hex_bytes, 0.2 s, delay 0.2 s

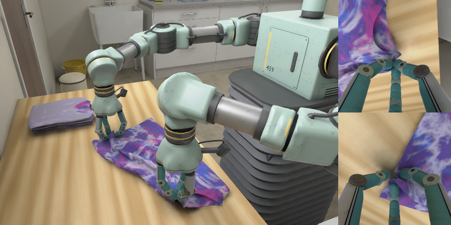R -197 493 740, 0 100 0, 53 0 -85, 22, tips 0 -17 147, 17 9 147, -17 9 146. L 19 444 431, 0 100 -1, 53 0 -85, 0, tips 0 6 148, 8 -7 147, -7 -1 146. Base. Camera 509, 0 49 87, 100 0 0

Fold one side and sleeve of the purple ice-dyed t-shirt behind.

7FD80F801800800800F1D80081E8077EC7ED7FD8297E77FF800800800800800800D35800800800800800800800800800800800800
